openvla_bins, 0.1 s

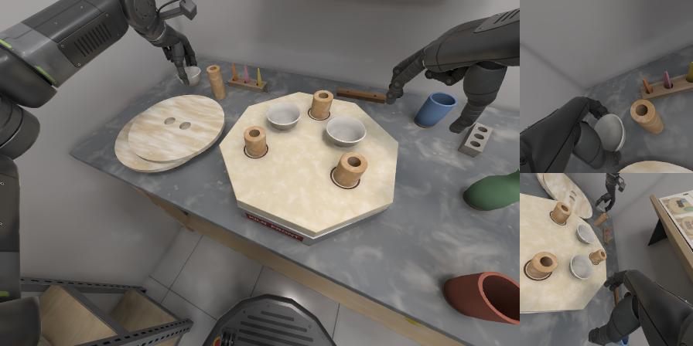R 255 -101 287, 27 40 87, -57 -66 49, 81, tips 15 -2 124, 24 95 126, 7 95 126, -10 40 66, -21 39 60. L -212 -299 558, 7 55 83, -1 83 -55, 60, tips 15 -8 124, 23 -83 126, 6 -82 125, -10 -41 57, -22 -41 51. Base. Camera 358, -7 -56 -83

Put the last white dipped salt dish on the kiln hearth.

128 128 128 128 128 128 215 128 128 128 128 128 128 128 128 128 128 128 128 128 128 128 132 136 113 128 132 134 119 128 128 128 128 128 128 128 128 128 128 128 128 128 128 128 128 128 128
